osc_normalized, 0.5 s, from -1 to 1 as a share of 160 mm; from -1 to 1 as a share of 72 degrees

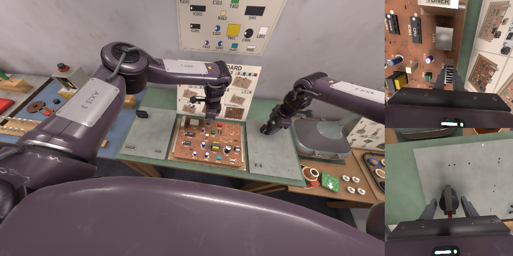R 544 -352 49, 0 0 -100, -100 0 0, 60. L 531 -20 69, 0 0 -100, 100 1 0, 17. Base. Camera 124 8 635, 51 8 -86, 15 -99 0

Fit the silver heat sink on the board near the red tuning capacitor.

[0.001, -0.002, -0.019, 0.000, 0.000, 0.000, 0.37, 0.000, 0.005, -0.005, -0.001, 0.002, 0.000, 0.51, 0.000, 0.000, 0.000]
